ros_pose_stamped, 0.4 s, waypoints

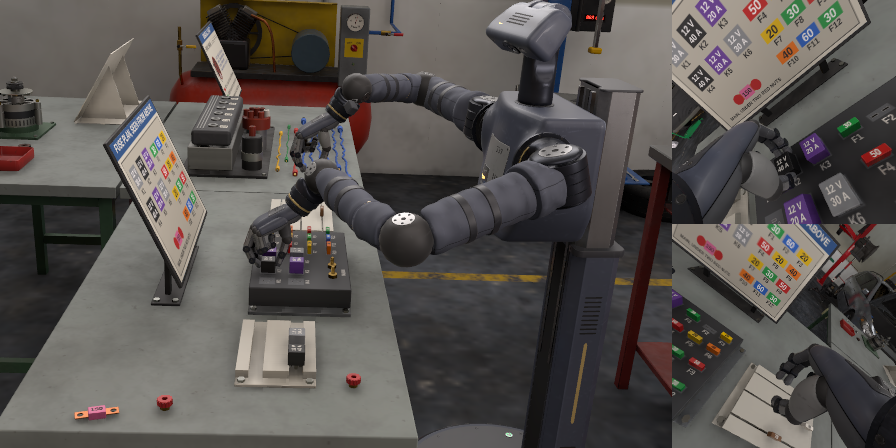R 478 -320 983, 0 0 -100, 100 -7 0, 23, tips 14 28 124, 24 66 125, 6 65 125, -10 40 66, -22 39 60. L 595 14 873, 1 0 -100, -100 7 -1, 24, tips 14 -28 124, 24 -67 125, 6 -67 125, -10 -43 56, -22 -42 51. Base. Camera 672 1611 1554, -13 -93 -35, -99 12 5
right_pose: {position: {x: 0.4784, y: -0.3196, z: 0.9832}, orientation: {x: -0.732, y: -0.681, z: -0.001, w: 0.001}}
right_gripper: {position: 0.0229}
right_thumb: {thumb_x: 0.0145, thumb_y: 0.0279, thumb_z: 0.1240}
right_index: {index_x: 0.0236, index_y: 0.0662, index_z: 0.1255}
right_middle: {middle_x: 0.0060, middle_y: 0.0654, middle_z: 0.1248}
right_ring: {ring_x: -0.0097, ring_y: 0.0401, ring_z: 0.0661}
right_little: {little_x: -0.0215, little_y: 0.0388, little_z: 0.0598}
left_pose: {position: {x: 0.5947, y: 0.0140, z: 0.8728}, orientation: {x: -0.682, y: 0.731, z: -0.004, w: 0.003}}
left_gripper: {position: 0.0243}
left_thumb: {thumb_x: 0.0144, thumb_y: -0.0278, thumb_z: 0.1240}
left_index: {index_x: 0.0239, index_y: -0.0668, index_z: 0.1250}
left_middle: {middle_x: 0.0059, middle_y: -0.0672, middle_z: 0.1248}
left_ring: {ring_x: -0.0099, ring_y: -0.0432, ring_z: 0.0560}
left_little: {little_x: -0.0220, little_y: -0.0417, little_z: 0.0507}
base: {forward: 0.0000, left: 0.0000, turn_left: 0.000}

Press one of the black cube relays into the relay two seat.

right_pose: {position: {x: 0.4803, y: -0.3190, z: 0.9822}, orientation: {x: -0.732, y: -0.681, z: 0.000, w: 0.001}}
right_gripper: {position: 0.0225}
right_thumb: {thumb_x: 0.0146, thumb_y: 0.0279, thumb_z: 0.1240}
right_index: {index_x: 0.0235, index_y: 0.0654, index_z: 0.1254}
right_ring: {ring_x: -0.0097, ring_y: 0.0410, ring_z: 0.0655}
right_little: {little_x: -0.0216, little_y: 0.0388, little_z: 0.0584}
left_pose: {position: {x: 0.5930, y: 0.0163, z: 0.8828}, orientation: {x: -0.680, y: 0.733, z: 0.001, w: 0.000}}
left_gripper: {position: 0.0329}
left_thumb: {thumb_x: 0.0146, thumb_y: -0.0225, thumb_z: 0.1243}
left_index: {index_x: 0.0240, index_y: -0.0719, index_z: 0.1257}
left_middle: {middle_x: 0.0060, middle_y: -0.0721, middle_z: 0.1251}
left_ring: {ring_x: -0.0101, ring_y: -0.0430, ring_z: 0.0559}
left_little: {little_x: -0.0214, little_y: -0.0417, little_z: 0.0514}
base: {forward: -0.0002, left: 0.0000, turn_left: 0.000}
